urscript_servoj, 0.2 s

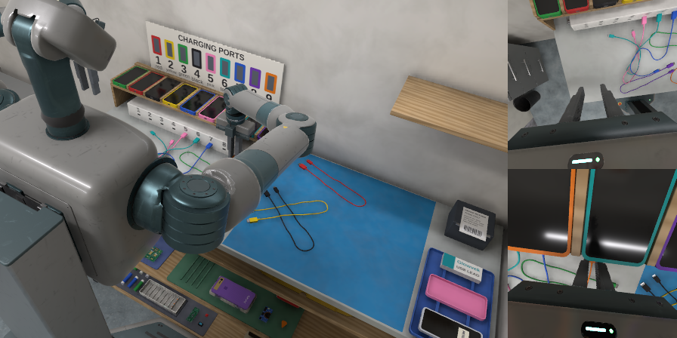R joints 77 6 -97 67 82 -78 62, 671 19 884, -1 0 -100, -1 -100 0, 15. L joints 102 76 -99 111 94 -92 34, 502 488 1098, 0 0 -100, -1 -100 0, 40. Torso joints 807. Base. Camera -280 -501 1839, 66 31 -68, 47 -88 6
servoj([1.3454, 0.1134, -1.6904, 1.1646, 1.4233, -1.3562, 1.0867]) # right
rq_move(225) # right
servoj([1.7826, 1.3272, -1.7220, 1.9286, 1.6334, -1.6087, 0.5930]) # left
rq_move(176) # left
set_torso([0.807])
set_base([0.000, 0.000, 0.0000])

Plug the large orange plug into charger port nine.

servoj([1.3447, 0.1015, -1.6874, 1.1249, 1.4216, -1.3497, 1.0613]) # right
rq_move(255) # right
servoj([1.7811, 1.3241, -1.7229, 1.9237, 1.6335, -1.6074, 0.5911]) # left
set_base([0.000, 0.000, 0.0001])
